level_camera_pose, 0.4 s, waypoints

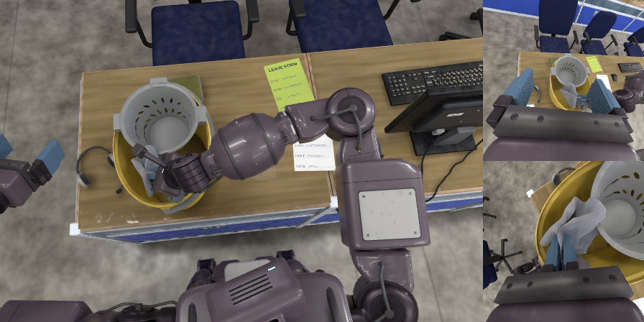R -208 815 208, -61 77 17, 26 0 97, 6. L -371 550 189, 17 46 87, 99 -10 -14, 94. Camera 1902, 1 96 29, 100 -1 0
R448704302439577517526500597006 L407637297517546587599490486094

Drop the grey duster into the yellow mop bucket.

R448709302438577517526500597008
